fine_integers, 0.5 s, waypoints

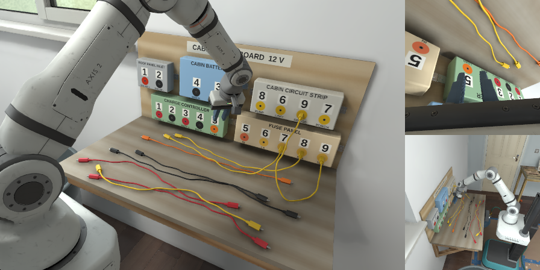R 698 -23 152, 29 36 -88, -78 63 0, 24. Camera -70 -435 547, 75 47 -48, 55 -83 6
69789,-2314,15217,-11566,24268,2897,2363

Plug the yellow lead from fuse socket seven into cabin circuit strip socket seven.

66816,15752,7476,-16709,21217,4472,2363
